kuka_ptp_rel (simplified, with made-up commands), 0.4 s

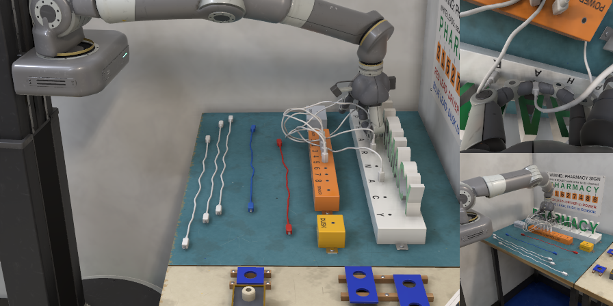R joints 8 81 53 53 146 -76 125, 774 183 857, 2 8 -100, -35 93 7, 6, tips 0 -17 157, 30 126 156, 0 12 159, -30 126 155. Torso joints 839. Base. Camera 768 -1593 1660, -18 88 -44, 98 18 -3

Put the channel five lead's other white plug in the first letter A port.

PTP_REL {A1 0.02, A2 0.36, A3 -0.13, A4 -0.12, A5 -0.21, A6 0.34, A7 -0.24}
GRIP(0.0)
